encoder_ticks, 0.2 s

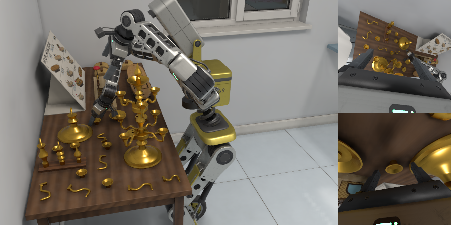R joints 98 41 -125 110 -125 73 -59, 475 -249 811, 38 -32 -87, 65 76 0, 85. L joints 149 50 -101 92 -55 88 49, 418 193 1281, 44 -36 -82, -7 -93 36, 110. Torso joints 363. Base. Camera 484 1371 1743, -21 -84 -50, -97 25 -1
3158,2515,629,3295,630,2878,1375,85,3739,2621,895,3091,1423,3044,2604,110,363,0,0,2048

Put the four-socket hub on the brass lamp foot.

3186,2528,647,3329,666,2904,1375,85,3739,2621,895,3091,1423,3044,2604,110,363,0,0,2048
